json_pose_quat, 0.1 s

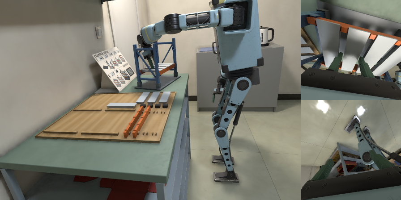R 27 -335 513, 17 52 -84, -77 60 22, 110. L 505 133 979, -32 10 -94, -32 -95 1, 49. Base. Camera 196 1519 1271, 24 -90 -36, -97 -22 -10
{"right": {"position": [0.027, -0.335, 0.513], "rotation": [0.193, -0.391, 0.875, 0.213], "gripper": 0.110}, "left": {"position": [0.505, 0.133, 0.979], "rotation": [0.024, -0.973, 0.159, 0.169], "gripper": 0.049}, "base": [0.000, 0.000, 0.000]}

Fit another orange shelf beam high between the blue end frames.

{"right": {"position": [0.028, -0.335, 0.513]}, "left": {"position": [0.504, 0.134, 1.018], "rotation": [0.032, -0.977, 0.131, 0.165], "gripper": 0.026}}
